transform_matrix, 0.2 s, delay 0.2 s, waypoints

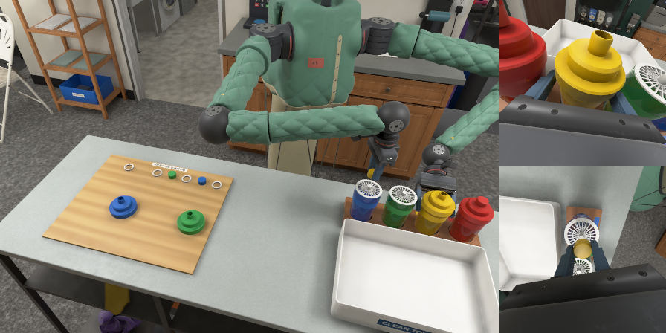R 718 -20 228, 0 0 -100, -99 12 0, 31. L 812 178 116, 85 -39 -34, -42 -91 0, 92. Base. Camera 1441 -554 987, -73 14 -67, 18 98 1
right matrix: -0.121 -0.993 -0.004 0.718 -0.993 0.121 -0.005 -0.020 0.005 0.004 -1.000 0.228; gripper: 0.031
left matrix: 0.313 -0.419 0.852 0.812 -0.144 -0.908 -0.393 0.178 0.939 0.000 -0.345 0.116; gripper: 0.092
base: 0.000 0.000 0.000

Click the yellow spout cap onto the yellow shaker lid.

right matrix: -0.015 -1.000 0.001 0.762 -1.000 0.015 -0.004 0.068 0.004 -0.001 -1.000 0.240; gripper: 0.000
left matrix: 0.308 -0.423 0.852 0.813 -0.144 -0.906 -0.397 0.177 0.940 0.000 -0.340 0.116
